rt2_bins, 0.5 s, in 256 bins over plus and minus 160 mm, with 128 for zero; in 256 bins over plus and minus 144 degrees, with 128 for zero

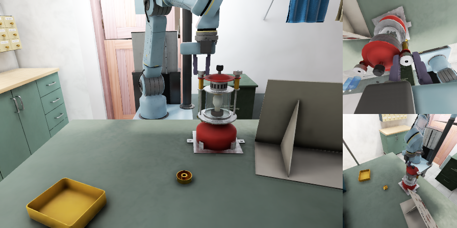R 483 240 258, 1 0 -100, -10 -99 -1, 25. Base. Camera 1184 180 405, -92 -7 -39, -6 100 -3

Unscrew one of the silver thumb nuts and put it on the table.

0 119 124 128 128 128 178 197 128 128 128
